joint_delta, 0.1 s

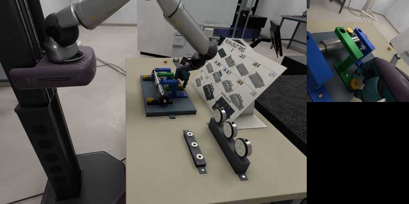R joints 20 63 21 71 15 66 -125, 574 19 912, 0 -1 -100, -34 94 -1, 6, tips 7 33 125, 25 64 125, 7 44 77, -10 41 68, -21 39 62. Torso joints 774. Base. Camera 240 -740 1331, 20 81 -55, 98 -22 4

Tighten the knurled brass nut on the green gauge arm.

R501500500500500500500494t512515495i494484493m500500500r500500499l500500500
